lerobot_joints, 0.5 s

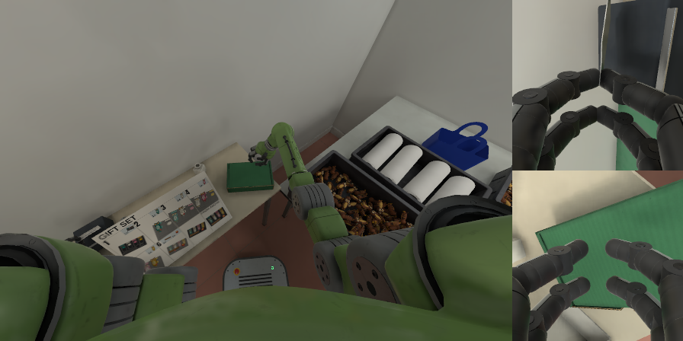R joints -5 9 51 30 53 -95 142, 616 -46 937, 16 43 -89, -32 -83 -45, 13, tips 18 -15 146, 18 14 146, -18 15 146, -18 -15 146. L joints 89 -11 43 54 76 -74 -55, 274 697 940, 73 42 -53, -46 -26 -85, 0, tips 19 7 146, 18 -4 146, -18 -5 146, -18 5 147. Torso joints 828. Base. Head -5 58. Camera 102 -3 1660, 53 -5 -85, -9 -100 0
{"right_j1.pos": -5.0, "right_j2.pos": 9.2, "right_j3.pos": 51.2, "right_j4.pos": 30.1, "right_j5.pos": 53.3, "right_j6.pos": -94.6, "right_j7.pos": 141.9, "right_grip.pos": 10, "right_thumb_x.pos": 18.3, "right_thumb_y.pos": -14.8, "right_thumb_z.pos": 146.4, "right_index_x.pos": 18.4, "right_index_y.pos": 14.3, "right_index_z.pos": 146.2, "right_middle_x.pos": -18.4, "right_middle_y.pos": 14.9, "right_middle_z.pos": 146.3, "right_ring_x.pos": -18.4, "right_ring_y.pos": -14.9, "right_ring_z.pos": 146.4, "left_j1.pos": 88.9, "left_j2.pos": -10.8, "left_j3.pos": 43.4, "left_j4.pos": 54.5, "left_j5.pos": 75.6, "left_j6.pos": -73.5, "left_j7.pos": -54.8, "left_grip.pos": 0, "left_thumb_x.pos": 18.5, "left_thumb_y.pos": 6.9, "left_thumb_z.pos": 146.2, "left_index_x.pos": 18.4, "left_index_y.pos": -4.0, "left_index_z.pos": 146.1, "left_middle_x.pos": -18.4, "left_middle_y.pos": -5.4, "left_middle_z.pos": 146.5, "left_ring_x.pos": -18.4, "left_ring_y.pos": 4.9, "left_ring_z.pos": 146.8, "t1.pos": 827.6, "forward.pos": 0.0, "left.pos": 0.0, "turn_left.pos": 0.0, "pan.pos": -5.0, "tilt.pos": 58.0}

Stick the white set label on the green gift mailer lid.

{"right_j1.pos": -4.9, "right_j2.pos": 9.4, "right_j3.pos": 51.0, "right_j4.pos": 30.0, "right_j5.pos": 53.2, "right_j6.pos": -94.5, "right_j7.pos": 141.7, "right_grip.pos": 11, "right_thumb_x.pos": 18.3, "right_thumb_y.pos": -15.0, "right_thumb_z.pos": 146.5, "right_index_x.pos": 18.4, "right_index_y.pos": 14.7, "right_index_z.pos": 146.4, "right_middle_x.pos": -18.4, "right_middle_y.pos": 15.2, "right_middle_z.pos": 146.4, "right_ring_x.pos": -18.4, "right_ring_y.pos": -15.2, "right_ring_z.pos": 146.5, "left_j1.pos": 84.6, "left_j2.pos": -11.6, "left_j3.pos": 47.1, "left_j4.pos": 55.4, "left_j5.pos": 67.7, "left_j6.pos": -79.1, "left_j7.pos": -50.1, "left_grip.pos": 0, "left_thumb_x.pos": 18.4, "left_thumb_y.pos": -7.4, "left_thumb_z.pos": 138.5, "left_index_x.pos": 17.4, "left_index_y.pos": 15.4, "left_index_z.pos": 135.0, "left_middle_x.pos": -18.4, "left_middle_y.pos": 17.7, "left_middle_z.pos": 133.4, "left_ring_x.pos": -18.4, "left_ring_y.pos": -17.6, "left_ring_z.pos": 133.2, "t1.pos": 827.7, "forward.pos": -0.2, "left.pos": 0.0, "turn_left.pos": 0.0, "pan.pos": -5.0, "tilt.pos": 58.0}
